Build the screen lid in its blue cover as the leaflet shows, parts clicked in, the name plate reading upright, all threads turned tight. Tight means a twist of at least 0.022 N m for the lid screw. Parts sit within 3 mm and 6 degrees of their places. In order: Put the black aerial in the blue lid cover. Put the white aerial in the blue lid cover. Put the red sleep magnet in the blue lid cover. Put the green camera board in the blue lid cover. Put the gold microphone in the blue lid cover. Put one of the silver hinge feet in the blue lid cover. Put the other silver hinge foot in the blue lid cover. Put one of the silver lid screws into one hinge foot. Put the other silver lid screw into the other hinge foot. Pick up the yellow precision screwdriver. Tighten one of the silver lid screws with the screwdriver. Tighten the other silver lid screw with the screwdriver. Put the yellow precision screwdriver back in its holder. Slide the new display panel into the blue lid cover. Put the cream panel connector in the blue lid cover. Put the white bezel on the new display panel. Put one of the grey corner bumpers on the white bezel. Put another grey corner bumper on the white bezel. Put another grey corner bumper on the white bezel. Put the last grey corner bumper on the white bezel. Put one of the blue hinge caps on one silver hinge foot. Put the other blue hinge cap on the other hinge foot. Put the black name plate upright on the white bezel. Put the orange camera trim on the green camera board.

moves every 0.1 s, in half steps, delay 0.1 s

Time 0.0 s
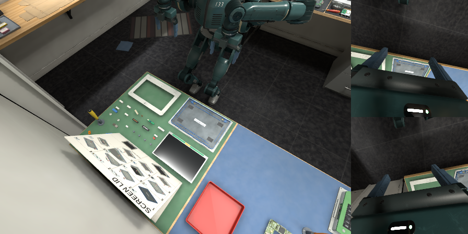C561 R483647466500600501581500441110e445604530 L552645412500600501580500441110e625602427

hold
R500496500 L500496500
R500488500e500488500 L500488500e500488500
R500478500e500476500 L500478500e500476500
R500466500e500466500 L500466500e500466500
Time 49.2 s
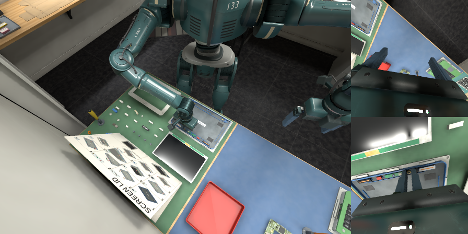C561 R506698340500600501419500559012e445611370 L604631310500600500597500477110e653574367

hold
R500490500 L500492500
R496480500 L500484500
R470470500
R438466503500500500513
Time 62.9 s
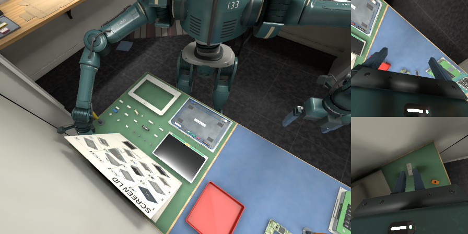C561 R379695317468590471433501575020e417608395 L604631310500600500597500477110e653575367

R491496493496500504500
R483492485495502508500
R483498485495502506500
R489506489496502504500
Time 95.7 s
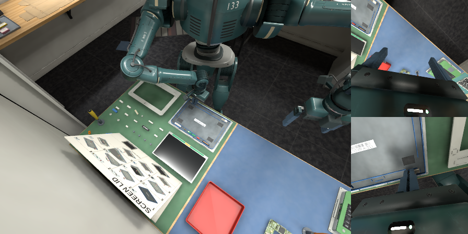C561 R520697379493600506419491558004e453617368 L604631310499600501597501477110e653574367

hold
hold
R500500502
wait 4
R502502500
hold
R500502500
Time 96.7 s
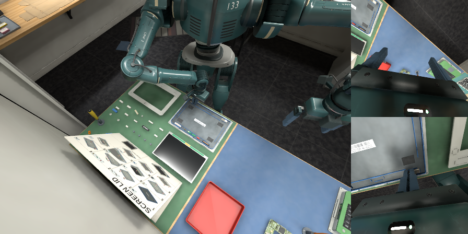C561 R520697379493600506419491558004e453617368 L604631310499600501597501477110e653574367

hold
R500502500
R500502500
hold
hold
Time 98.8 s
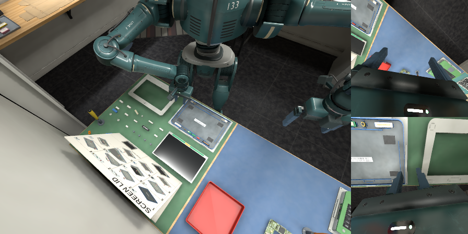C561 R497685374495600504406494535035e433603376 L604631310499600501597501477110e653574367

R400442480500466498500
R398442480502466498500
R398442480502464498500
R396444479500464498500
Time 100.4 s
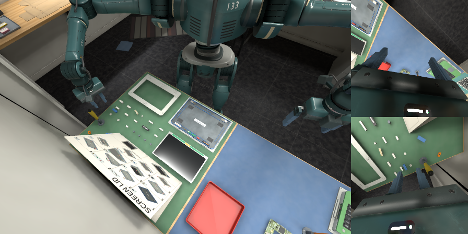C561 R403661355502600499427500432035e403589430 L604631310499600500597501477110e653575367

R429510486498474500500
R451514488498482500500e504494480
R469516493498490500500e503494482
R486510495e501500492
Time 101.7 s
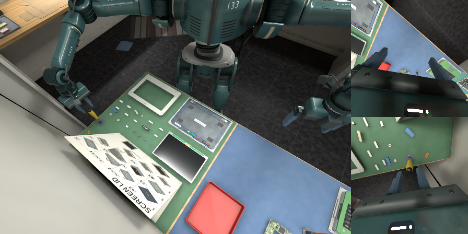C561 R388667352503600497441499419035e404589423 L604631310499600501597501477110e653574367

R502556498
R500550498
R500538498
R500524498
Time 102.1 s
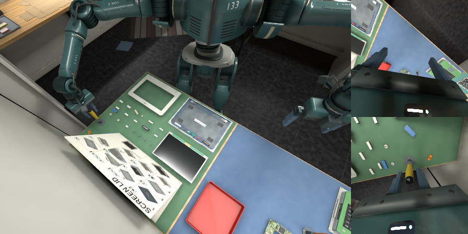C561 R388679352502600497441499419035e405593420 L604631310499600501597501477110e653574367

R500510500
hold
hold
hold
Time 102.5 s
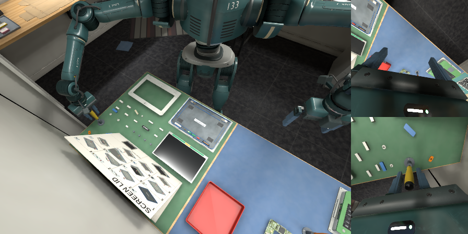C561 R388682352502600497441499419035e405594419 L604631310499600501597501477110e653574367

R500500500500500500464
hold
hold
hold
hold
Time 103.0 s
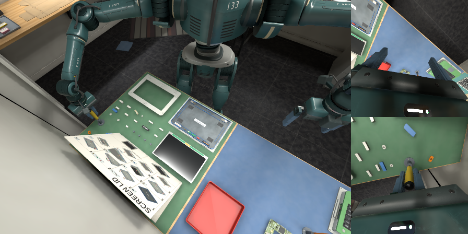C561 R388682352502600497441499419020e405594419 L604631310499600501597501477110e653574367

hold
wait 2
R500486500
R500470500
R500456502
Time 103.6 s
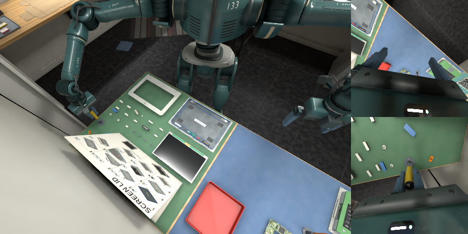C561 R388681352502600497441499419019e405594419 L604631310499600501597501477110e653574367

R504452504500498500500
R528460502500482500500
R560474499500466500500
R590488499500448502500e499490510
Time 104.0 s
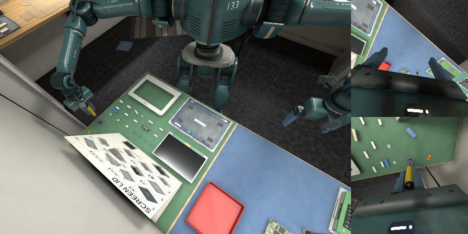C561 R390672352502600497445498416019e404591423 L604631310499600501597501477110e653574367

R610498501500436502500e500492502
R618504500500432502500e501494492
R618506500500430500500e504494480
R618504500500430500500
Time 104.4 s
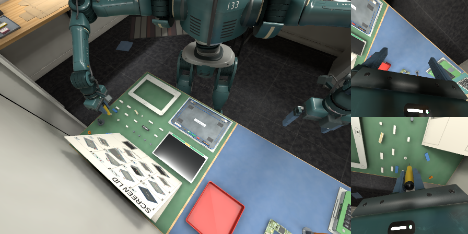C561 R409670352501600497480497402019e404590424 L604631310500600501597501477110e653574367

R618504500500430502500
R618502500500432502500
R620502500500432500500
R618504500502432500500e523490434
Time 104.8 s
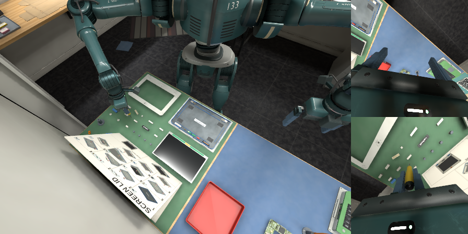C561 R438671352501600498538498407019e406588416 L604631310500600501597501477110e653574367

R618504500502432502500e532488423
R618502498500430502500e539492418
R618502500500430500500e544496420
R618504500500432500500e553500417
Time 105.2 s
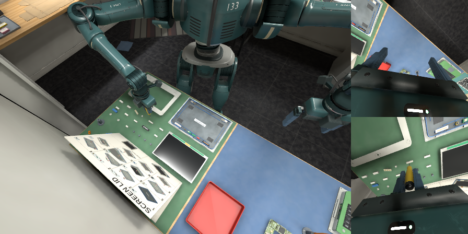C561 R461672353500600499575499434019e413587400 L604631310500600501597501477110e653575367

R618504500500432500500e567500414
R618504500500430500500e575502417
R618502500500430500500e582506423
R618502500500432500500e588508428 L500500500
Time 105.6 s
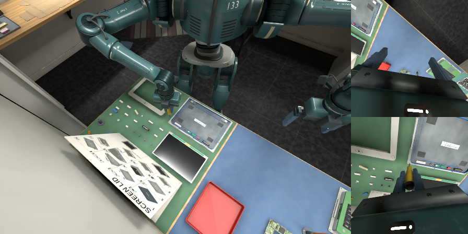C561 R489673353500600500599500487019e427586381 L604631310500600501597501477110e653574367

R618502500500432500500e597506434
R616504500500430500500
R616504500500430500500
R618502500500432500500
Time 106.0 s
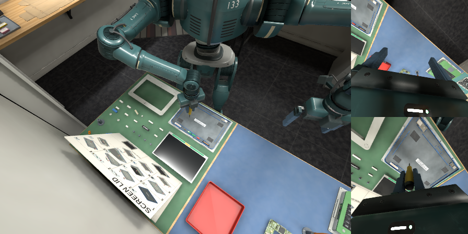C561 R512673353500600500595500532019e447588367 L604631310500600501597501477110e653574367

R618502500500432500500
R612504501500434500500
R606504499500438498500
R592502500500446498500
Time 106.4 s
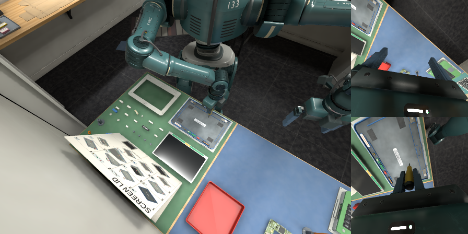C561 R540674353499600501562500578019e470592360 L604631310500600501597501477110e653574367

R570504500500458500500
R544514500500474500500
R522518500500486498500
R508514499
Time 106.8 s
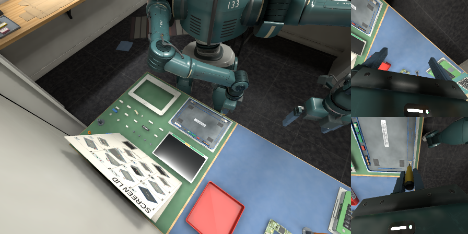C561 R556676353499600501534499594019e485596359 L604631310499600501597501477110e653574367

hold
hold
hold
R498502500
R498506500
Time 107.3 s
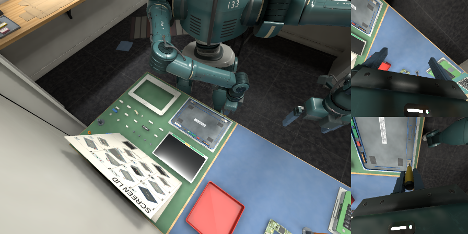C561 R557678353500600501532499595019e486597360 L604631310499600501597501477110e653574367

R500510500500522500500
R500510498500558500500
R500510500500584500500
R500510500500594500500
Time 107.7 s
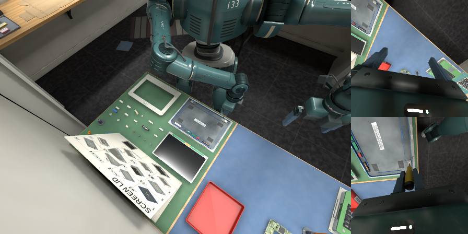C561 R557679353500600501556499583019e486598360 L604631310499600500597501477110e653574367

R500508500500596500500
R500506500500596500500
R500504500500596500500
R500504500500596500500
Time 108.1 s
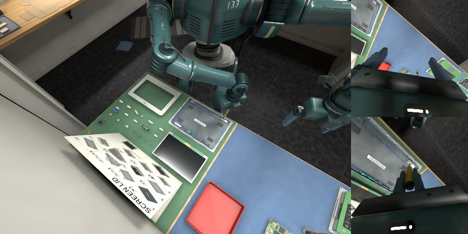C561 R557679353500600500597500526019e486598360 L604631310499600501597501477110e653574367

R500506500500598500500
R500506500500596500500
R500504502500596500500
R498506502500596498500
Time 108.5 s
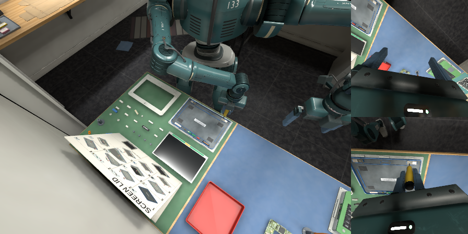C561 R557679353500600500590501456019e487599360 L604631310499600501597501477110e653574367

R498506502502596498500
R498506502502598500500
R500504502502596500500
R500504500502596500500
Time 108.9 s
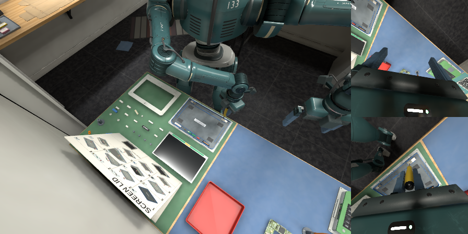C561 R557679353500600500539500408019e486600360 L604631310499600501597501477110e653574367

R500504500502596500500
R502506500500596500500
R502506502500596500500
R502506502500596500500
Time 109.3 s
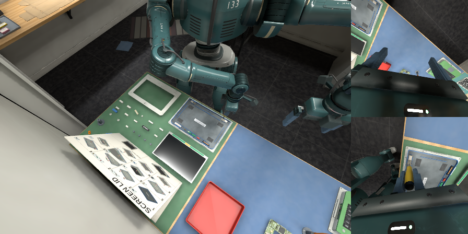C561 R557679353500600501470500405019e486601360 L604631310499600500597501477110e653574367

R502504502500598498500
R502504504500598498500
R500506502500596498500
R500504502502594498500
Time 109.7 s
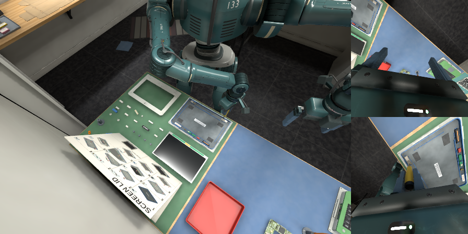C561 R557679353500600500414500448019e485602360 L604631310499600501597501477110e653574367

R498506502502596498500
R498504500502596500500
R500506500502596500500
R500506500502596500500
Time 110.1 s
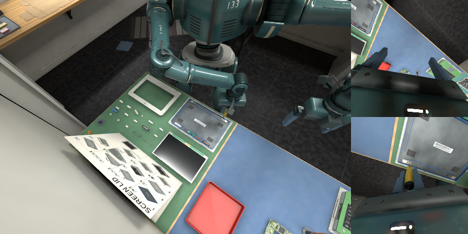C561 R557679353500600500401500516019e484604360 L604631310499600501597501477110e653574367

R502506500500596500500
R502506500500598500500
R502506500500598500500
R500504500500596498500
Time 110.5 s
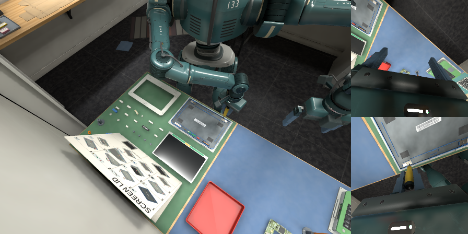C561 R557679353500600500436499577019e484605360 L604631310499600500597501477110e653574367

R500504500500582498500
R500504500500546500500
hold
hold
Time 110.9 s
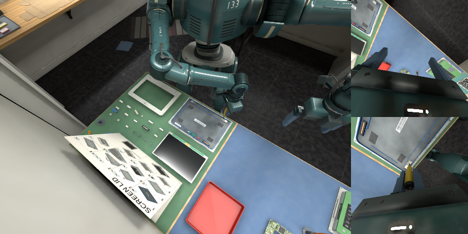C561 R557679353500600500477500597019e484607361 L604631310499600501597501477110e653574367

R500496500
R500494502500492498500
R500496500500452498500
R500498500500408500500
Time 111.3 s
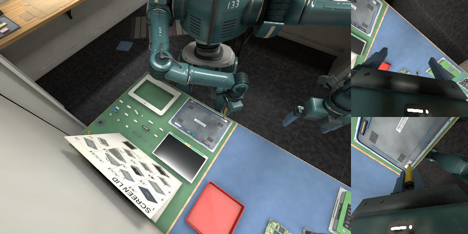C561 R557678353500600500471500596019e484607361 L604631310499600501597501477110e653574367

R500500500500386500500
R502500500500382500500
R500500500500382500500
R500500500500384500500
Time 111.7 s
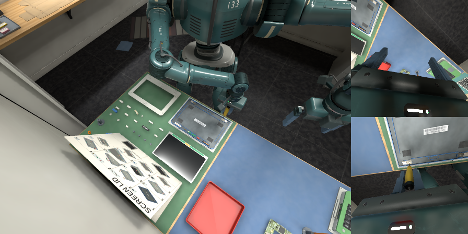C561 R557678353500600500410500543019e484605360 L604631310499600501597501477110e653574367

R500500500500382500500
R500498500500382500500
R500498500500382500500
R500500502500382500500
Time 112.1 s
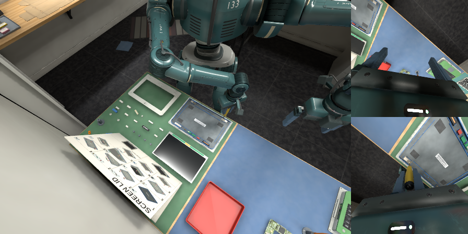C561 R557678353500600501409501458019e484603360 L604631310499600501597501477110e653574367

R500502500500382500500
R500500500500384500500
R500498500500384500500
R500500500500380500500
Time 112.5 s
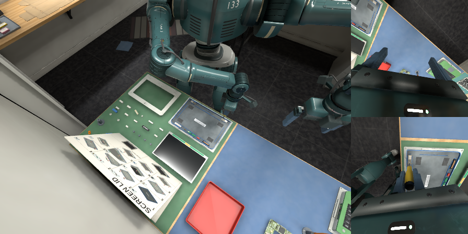C561 R557678353500600501464501407019e485602360 L604631310499600501597501477110e653574367

R500500500500382500500
R500500500500382500500
R500500500500382500500
R500500500500380500500
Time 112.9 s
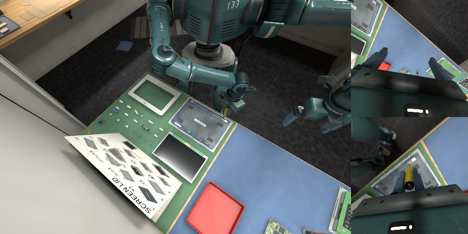C561 R557678353500600501558501419019e485600360 L604631310499600501597501477110e653574367

R500500500500382500500
R500500500500384500500
R500500500500382500500
R500500500500382500500
